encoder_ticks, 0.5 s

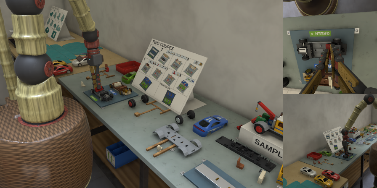R joints -40 5 43 101 -10 36 47, 391 262 57, 0 -13 -99, -1 99 -13, 3. Torso joints 192. Base. Camera -147 -895 647, 52 72 -46, 81 -58 1
1598,2103,2539,3192,1934,2463,2587,3,192,0,0,2048

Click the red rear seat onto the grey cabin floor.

1599,2110,2544,3190,1932,2452,2589,0,192,0,0,2048
